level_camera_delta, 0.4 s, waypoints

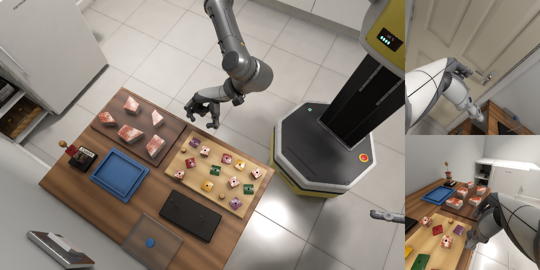R -42 755 380, -24 86 -46, -89 0 46, 22, tips 15 24 122, 17 78 124, 7 47 80, -11 43 71. L 337 594 21, -93 37 -7, -8 -2 100, 104, tips 9 10 133, 25 -112 135, 7 -113 135, -11 -113 131. Camera 834, -4 91 41, 100 5 0

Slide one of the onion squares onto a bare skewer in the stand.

R478563466500500500501t500500500i500500500m500500500 L500500500
